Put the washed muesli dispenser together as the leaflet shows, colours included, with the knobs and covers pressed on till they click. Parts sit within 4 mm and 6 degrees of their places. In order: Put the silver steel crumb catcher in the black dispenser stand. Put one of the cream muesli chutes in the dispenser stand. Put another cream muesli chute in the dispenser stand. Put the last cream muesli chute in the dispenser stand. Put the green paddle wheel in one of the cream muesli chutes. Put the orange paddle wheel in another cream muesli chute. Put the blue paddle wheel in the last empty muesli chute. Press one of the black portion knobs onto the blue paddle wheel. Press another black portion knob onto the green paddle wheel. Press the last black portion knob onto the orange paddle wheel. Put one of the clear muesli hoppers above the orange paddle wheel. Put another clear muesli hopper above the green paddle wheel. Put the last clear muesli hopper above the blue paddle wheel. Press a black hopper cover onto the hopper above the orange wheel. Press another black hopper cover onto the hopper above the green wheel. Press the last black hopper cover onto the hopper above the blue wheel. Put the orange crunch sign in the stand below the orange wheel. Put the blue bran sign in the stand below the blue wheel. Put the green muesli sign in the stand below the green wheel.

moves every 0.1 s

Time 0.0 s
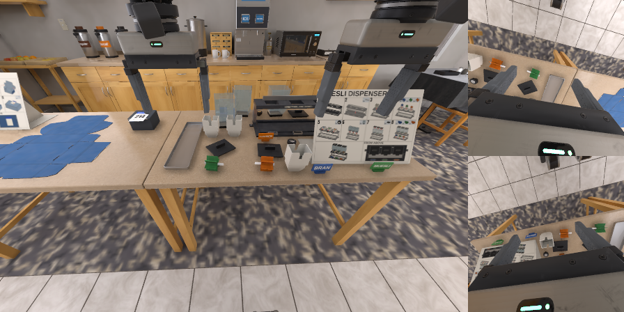C540 R556532317500600500400500495110e607488268 L472535327500600500400500495110e417491282 E498540

hold
R500497500 L500497500
R500491500e500491500 L500491500e500491500
R500483500e500482500 L500482500e500482500
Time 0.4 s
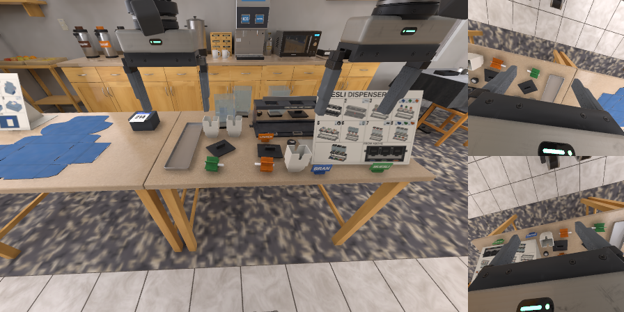C540 R556531317500600500400500495110e607490268 L472534327500600500400500495110e417492282 E498540

R500476500e500477500 L500476500e500477500
R500473500e499477500 L500473500e501477500
R500476500e499478500 L500476500e501478500
R500479500e500479500 L500479500e500479500
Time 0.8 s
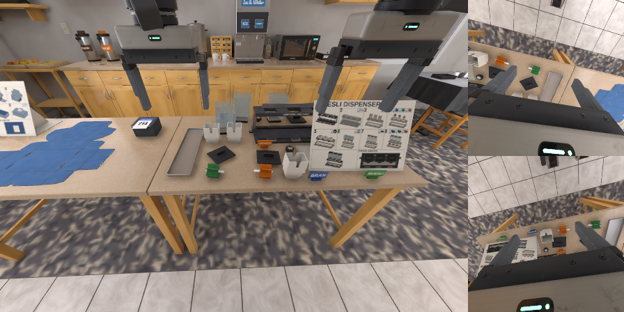C540 R556530317500600500400500495110e607489268 L472533327500600500400500495110e418492282 E498540

R500481500e501480500 L500482500e499479500
R500486500e502481500 L500486500e498481500
hold
hold
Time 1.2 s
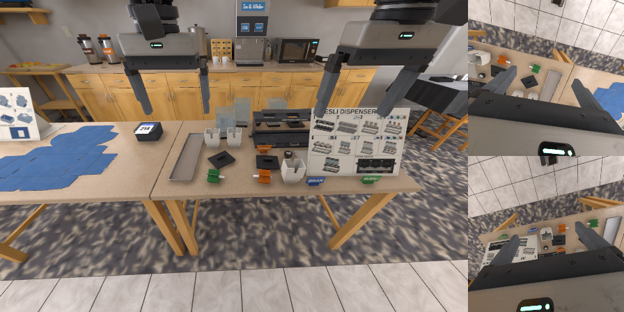C540 R556532317500600500400500495110e607488268 L472535327500600500400500495110e417491282 E498540

hold
hold
hold
E500503
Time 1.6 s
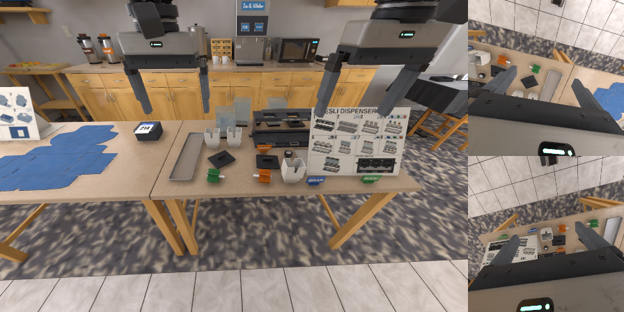C540 R556532317500600500400500495110e607488268 L472535327500600500400500495110e417491282 E498540

E503519
E507542
E510558
E509554
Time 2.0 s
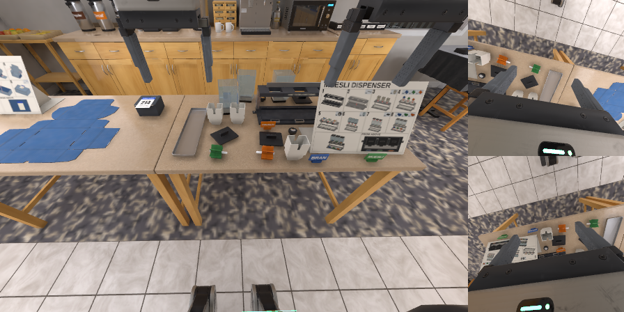C550 R558528318500600500400500498110e608485267 L475531330500600500400500498110e419488286 E499550

hold
hold
hold
hold
hold
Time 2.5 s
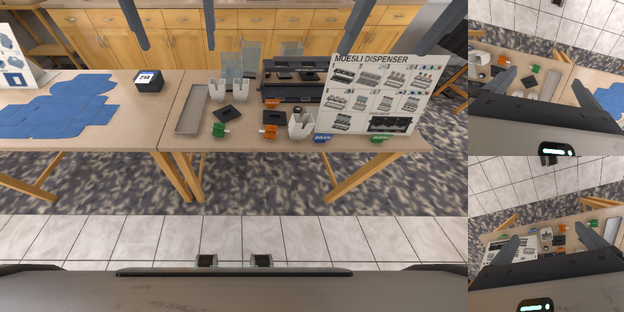C554 R559526318500600500400500499110e609483267 L476530332500600500400500499110e419486289 E500554

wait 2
B497500497
B489500486
B476501470
R501499497 L502499498 B463502454
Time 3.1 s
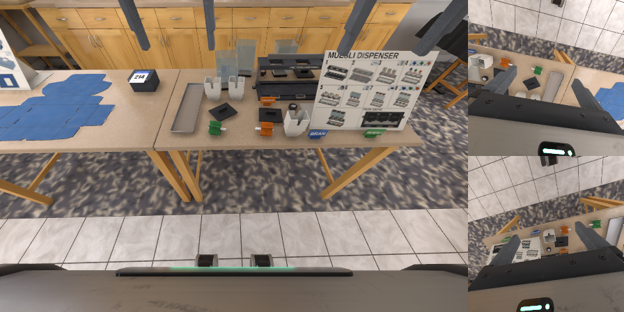C555 R560526318500600500400500499110e609483266 L476530332500600500400500499110e420486288 E500554

B453502442
R501499498 L501499498 B448503434
B445503431
B447503433
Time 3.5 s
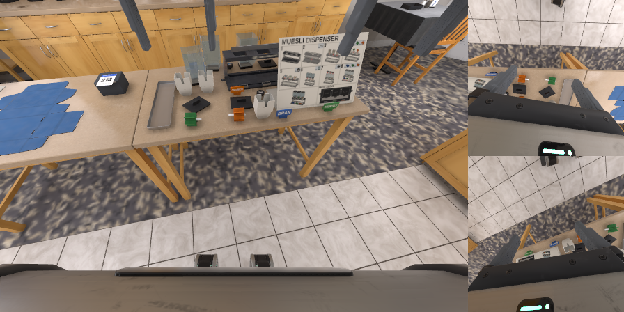C554 R560526318500600500400500499110e609483266 L477530332500600500400500499110e420486289 E500554

B452503439
B460503449
B471501464
B485500481
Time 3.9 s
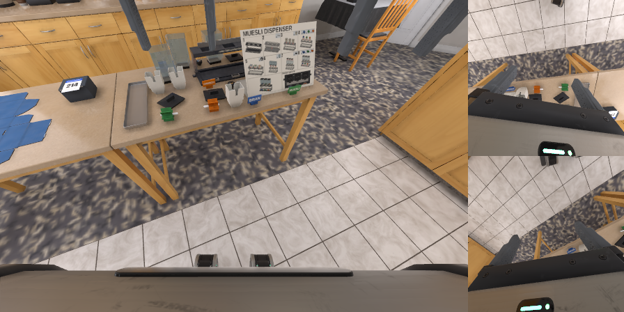C554 R560526318500600500400500499110e609483267 L477529332499600500400499499110e420486289 E500554

R499501502 L499501502 B499500491
R498501503 B510500489
B520500478
R501500501 B529499464
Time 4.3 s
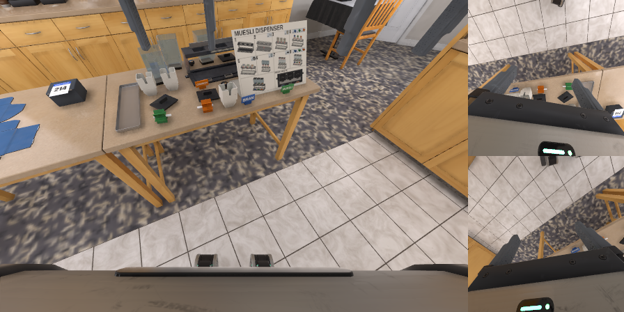C554 R559526318500600500400500499110e609483267 L477530332500600500400500499110e420486289 E500554

B537498452
R502501501 B544497442
L501500501 B550497435
B555497429
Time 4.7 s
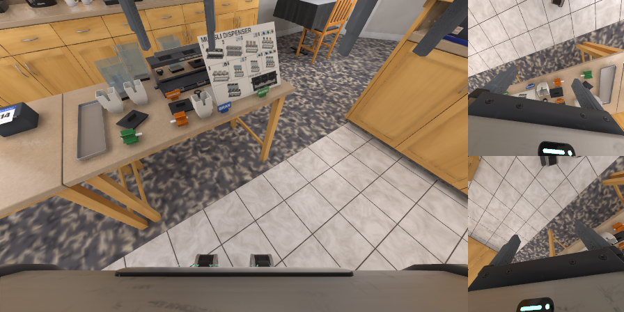C554 R560526318500600500400500499110e609483267 L477529332500600500400500499110e420486289 E500554

B559496425
L501501501 B560496423
B560496423
B558496425
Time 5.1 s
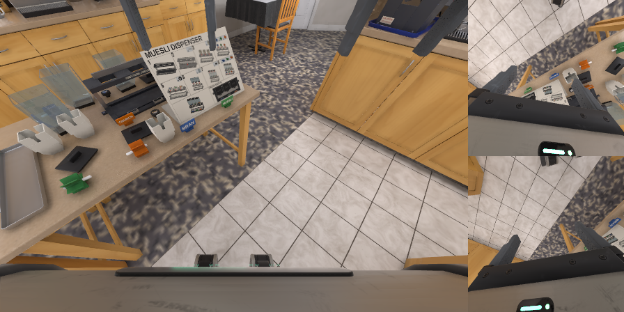C554 R560526318500600500400500499110e609483266 L477530332500600500400500499110e420486289 E500554

L500499499 B555496430
B549496436
B543497445
B535499455
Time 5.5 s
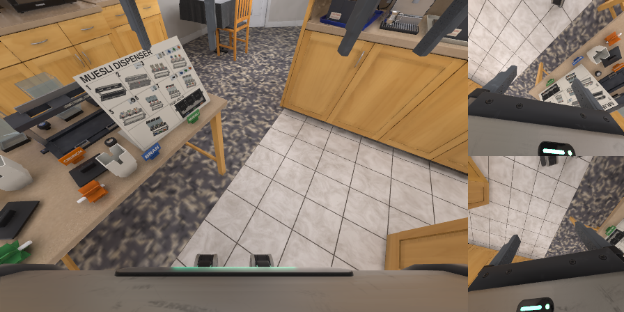C554 R560526318500600500400500499110e609483266 L477530332500600500400500499110e420486288 E500554

B526500466
L498500499 B517500478
R499499499 B508500490
B504500502
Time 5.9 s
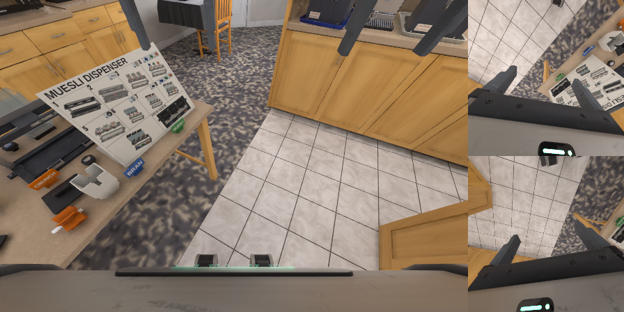C554 R560526318500600500400500499110e609483266 L477530332499600500400499499110e420486288 E500554

B507500513
L499500500 B513500522
L499501502 B520500531
R499501502 B526501539
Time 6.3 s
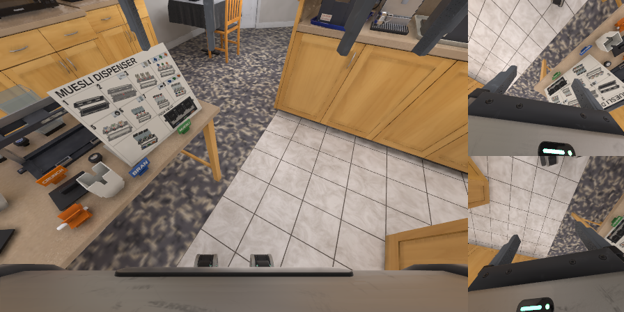C554 R559526318500600500400500499110e609483267 L476530332500600500400500499110e419486289 E500554

L499500500 B532501547
B536502555
B540502562
L499500500 B544503568
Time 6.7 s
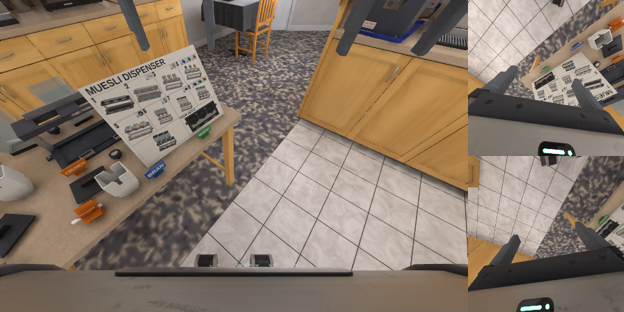C554 R559526318500600500400500499110e608483267 L476530331500600500400500499110e419486289 E500554

B547503573
R499500501 B549504577
B551504580
B552504581
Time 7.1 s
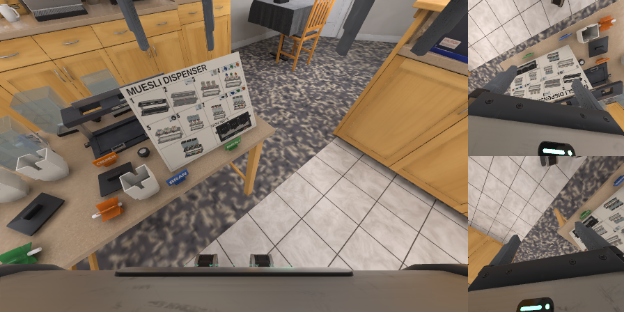C554 R559526318500600500400500499110e608483267 L476529331500600500400500499110e419486289 E500554

B553504582
B553504582
L499500500 B552504581
B550503578
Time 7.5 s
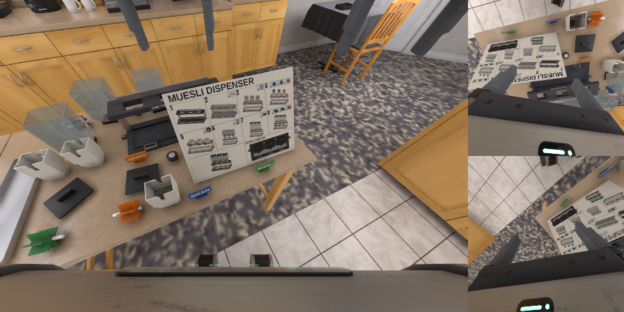C554 R559526318500600500400500499110e608483267 L476530331500600500400500499110e419486288 E500554

B547503574
B544503569
B541503564
B537502557
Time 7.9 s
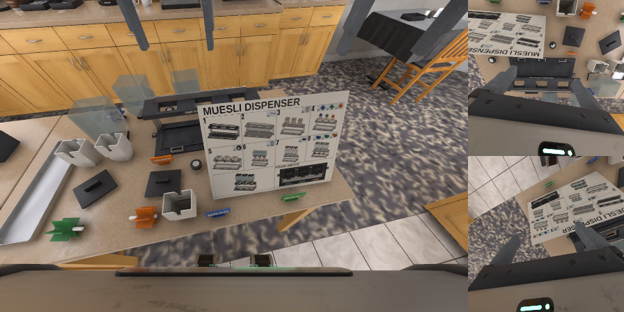C554 R559526318500600500400500499110e608483267 L476530331500600500400500499110e419486288 E500554

B532501550
L501500499 B527501542
B521501534
B516501525
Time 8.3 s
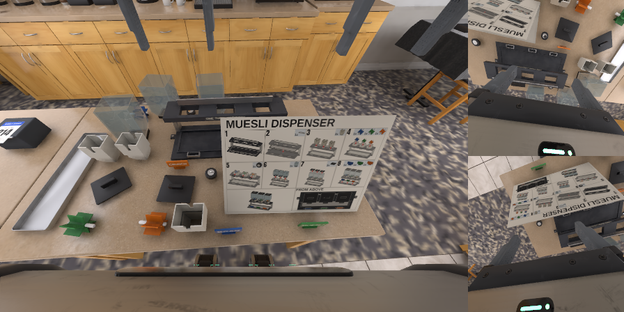C554 R559526318500600500400500499110e608483267 L476530331500600500400500499110e419486288 E500554

R501500498 L501499499 B510500515
R502500498 L502499499 B504500506
hold
hold
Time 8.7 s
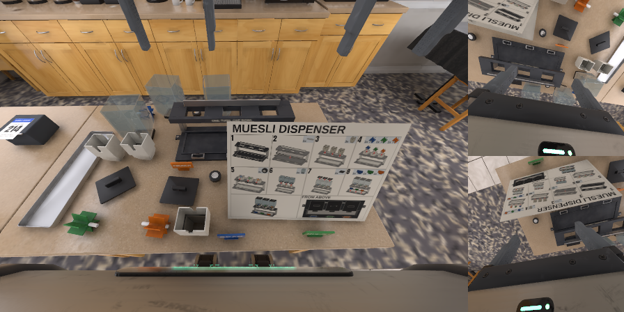C554 R559526318500600500400500499110e609483267 L477530331500600500400500499110e419486289 E500554

hold
hold
hold
hold
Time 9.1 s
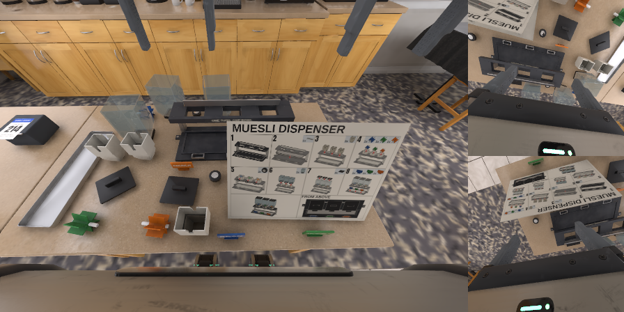C554 R559526318500600500400500499110e609483267 L476530331500600500400500499110e419486289 E500554

L496503500500497500500
L491507499500493500493
L484513498500488500500
L478517498500484500495
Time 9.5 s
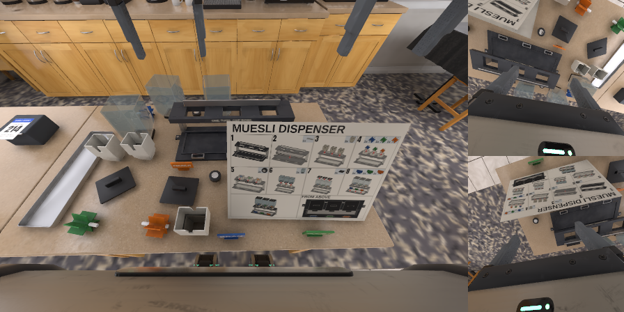C554 R559526318500600500400500499110e609483267 L472534331500600500401500486098e416487288 E500554

L475520498500482500500
L474520498500481500494
L474520498500480500500
L474520498500480500495e480506489
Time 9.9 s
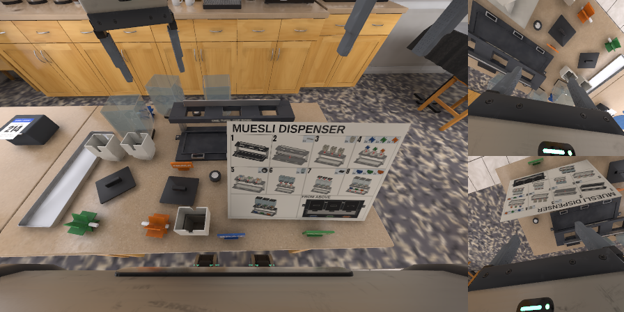C554 R559526318500600500400500499110e609483267 L460542330500600500409500458087e407491284 E500554

L474521497500481500500e481506488
L474520498500481500495
L474520498500481500500
L473520498500481500494
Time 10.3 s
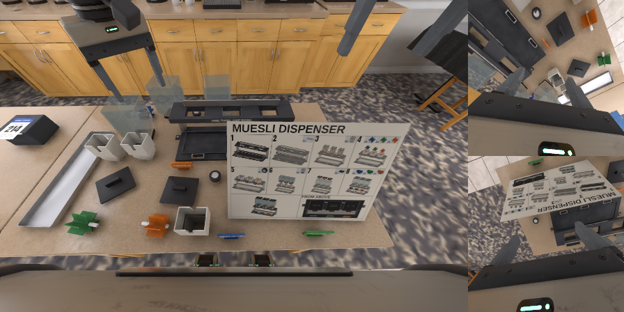C554 R559526318500600500400500499110e609483267 L449551329500600500425500434076e398494279 E500554

L472516498500480500500
L471511497500480500495
L469505497500481500500
L467501497500481500495e485505483
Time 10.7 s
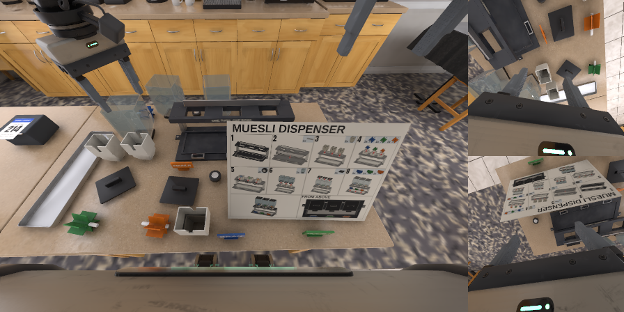C554 R559526318500600500400500499110e609483267 L436555328500600500447500415066e391499273 E500554

L466500497500480500500e487504483
L467500497500480500495
L467500498500481500500
L467500498500481501494
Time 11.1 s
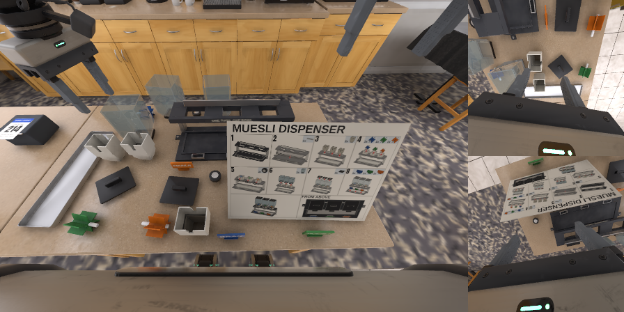C554 R559526318500600500400500499110e609483267 L422555326500600501474501403055e385502265 E500554

L467500497499481500500
L467500497499481500495
L466500498500480500500
L468502497500480501496
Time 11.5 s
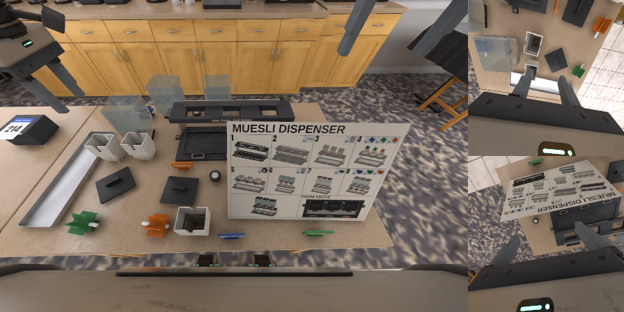C554 R559526318500600500400500499110e609483267 L407555325501600500504500400046e381506259 E500554

L471507497500481501500
L475513498500481500500
L479521499500481500500
L482527499500480500495e494518494
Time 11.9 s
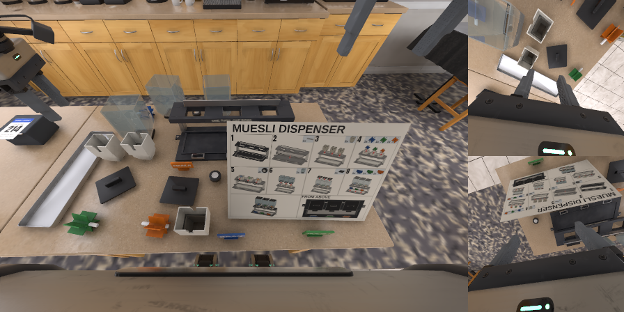C554 R559526318500600500400500499110e609483267 L397562324500600500532500405041e378511255 E500554

L484529499500480500500
L484529499500481500500
L484528499500481501500
L484529498500480501495
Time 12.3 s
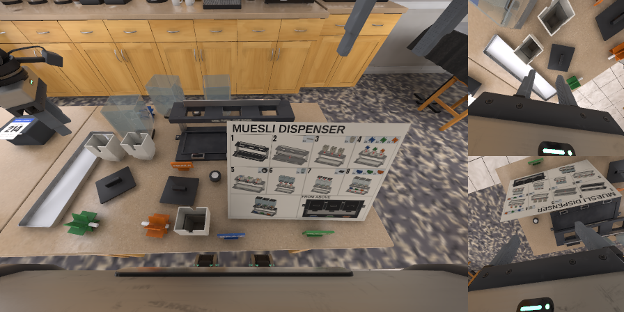C554 R559526318500600500400500499110e609483267 L390575323500600500558500419036e376517253 E500554

L484530498500480500500
L484529499500481500500
L484528499500481500500
L484529499501481500495
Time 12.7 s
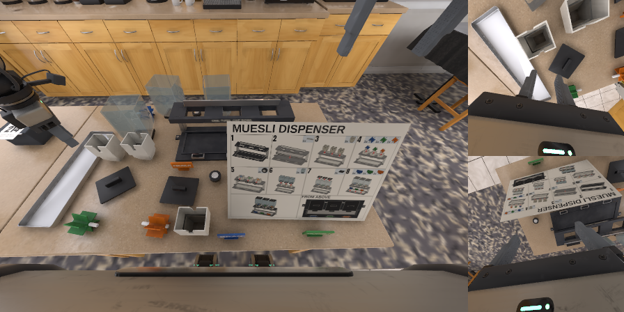C554 R559526318500600500400500499110e609483267 L383587323500600500579500439031e375520252 E500554

L484529498501480500500e498512498
L484529498500480500500e499512501
L484529499500481500500
L484529500500481500495
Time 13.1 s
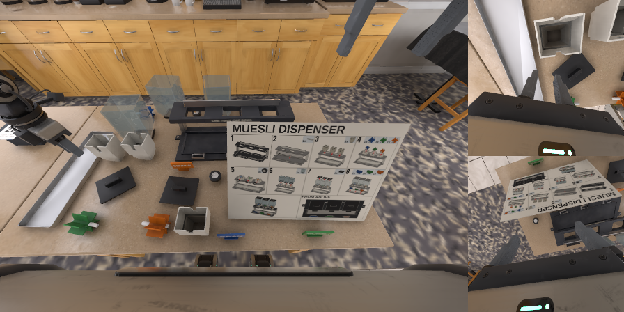C554 R559526318500600500400500499110e609483267 L376600322500600500594500465026e375524253 E500554

L485529499500481500500
L485528499500481500500
L486528499501483500500
L488526499501485500500
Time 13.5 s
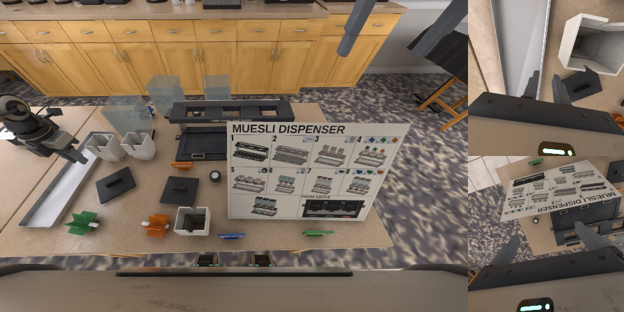C554 R559526318500600500400500499110e609483267 L370613322500600500600500491026e376527256 E500554

L492520499500490501500
L496512499500496501497
L499506500500499500500
hold
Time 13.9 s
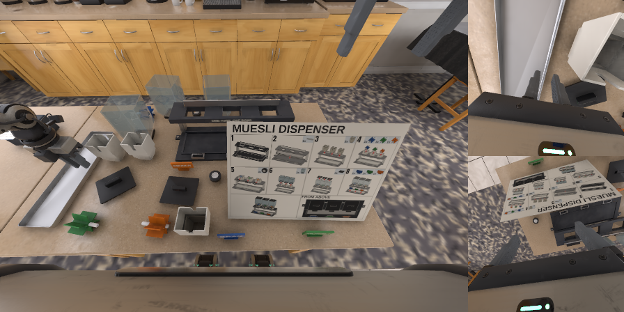C554 R559526318500600500400500499110e609483267 L368617321500600500600500498023e377529258 E500554

hold
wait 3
L500506500
L500512500
L501516499
